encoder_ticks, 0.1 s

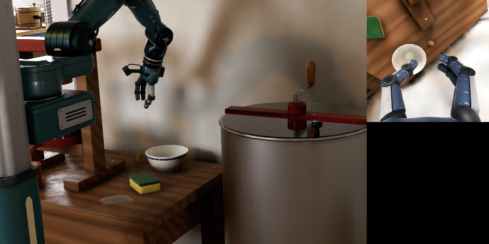R joints 1 -1 52 85 33 43 -82, 606 77 234, 8 37 -93, 53 77 36, 34, tips 0 -25 122, 10 24 123, -10 24 123. Torso joints 710. Camera -934 -996 626, 83 50 -24, 51 -86 -5
2063,2041,2635,3017,2422,2541,1113,34,0,-25,122,10,24,123,-10,24,123,710

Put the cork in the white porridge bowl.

2051,2047,2668,3018,2554,2499,1148,34,0,-25,122,10,24,123,-10,24,123,710
